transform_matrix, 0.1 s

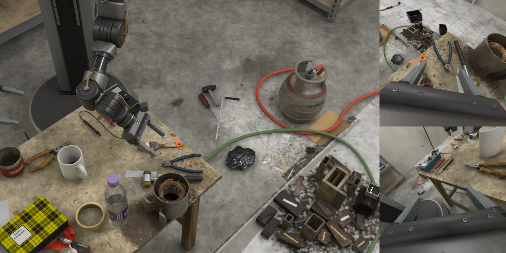R 398 -114 74, -9 91 -41, 98 2 -18, 110. L 545 385 79, 22 73 -65, 96 -28 0, 80. Camera 1530 436 1398, -63 4 -78, 1 100 4
right matrix: 0.155 0.984 -0.090 0.398 0.418 0.017 0.908 -0.114 0.895 -0.179 -0.408 0.074; gripper: 0.110
left matrix: 0.183 0.959 0.218 0.545 0.622 -0.285 0.730 0.385 0.762 0.002 -0.648 0.079; gripper: 0.080

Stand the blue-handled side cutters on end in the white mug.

right matrix: 0.154 0.984 -0.090 0.398 0.418 0.018 0.908 -0.113 0.895 -0.178 -0.408 0.075
left matrix: 0.176 0.964 0.197 0.550 0.634 -0.264 0.727 0.384 0.753 -0.003 -0.658 0.077
